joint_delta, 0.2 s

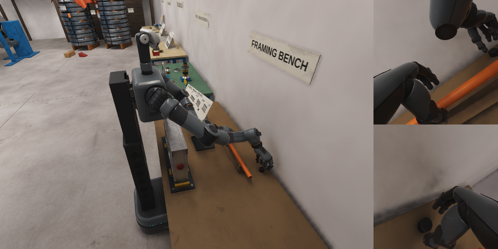R joints 44 40 -64 59 28 -69 106, 664 -378 60, 0 0 -100, 45 -90 0, 55, tips 17 11 123, 27 83 125, 6 82 124, -13 40 67. L joints 46 10 -89 79 -15 -74 103, 532 -137 110, 38 -2 -93, -92 5 -38, 55, tips 17 -11 124, 27 -82 125, 6 -82 125, -16 -83 121. Torso joints 739. Base. Camera -11 -1075 984, 21 79 -57, 96 -27 -3

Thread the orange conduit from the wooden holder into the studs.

R501483495470498516500501t500500500i500500500m500500500r500499500 L500500500500500500500501t500500500i500500500m500499500r500500500 B500500500
